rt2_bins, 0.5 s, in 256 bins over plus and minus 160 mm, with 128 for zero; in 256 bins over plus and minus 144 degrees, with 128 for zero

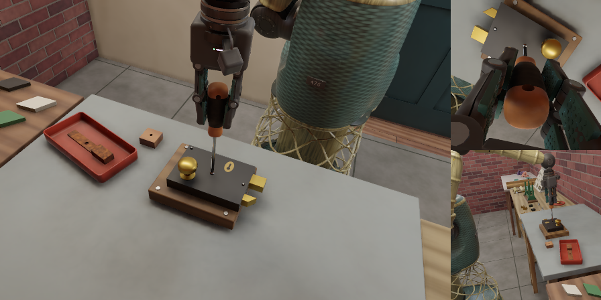R 733 -56 214, 2 0 -100, 35 -94 0, 29. Camera 1107 143 540, -65 -30 -70, -49 87 8

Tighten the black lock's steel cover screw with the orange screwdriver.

0 128 130 138 128 128 172 255
